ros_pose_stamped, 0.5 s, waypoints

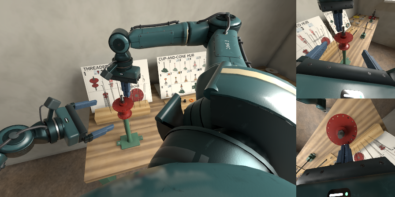R 378 -349 310, -1 3 -100, 95 33 0, 1. L 372 -209 313, -17 -92 -34, -94 25 -21, 110. Base. Head -55 43. Camera 77 -68 656, 42 -60 -68, -82 -57 0
right_pose: {position: {x: 0.3781, y: -0.3487, z: 0.3096}, orientation: {x: -0.581, y: -0.814, z: -0.009, w: 0.012}}
right_gripper: {position: 0.0013}
left_pose: {position: {x: 0.3724, y: -0.2094, z: 0.3134}, orientation: {x: 0.449, y: -0.684, z: 0.414, w: 0.399}}
left_gripper: {position: 0.1100}
base: {forward: 0.0000, left: 0.0000, turn_left: 0.000}
head: {pan: -0.965, tilt: 0.750}

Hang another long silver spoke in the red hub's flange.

right_pose: {position: {x: 0.3784, y: -0.3486, z: 0.3103}, orientation: {x: -0.581, y: -0.814, z: -0.008, w: 0.011}}
right_gripper: {position: 0.0223}
left_pose: {position: {x: 0.3726, y: -0.2092, z: 0.3138}, orientation: {x: 0.449, y: -0.684, z: 0.414, w: 0.399}}
base: {forward: -0.0001, left: 0.0000, turn_left: 0.000}
head: {pan: -0.964, tilt: 0.750}
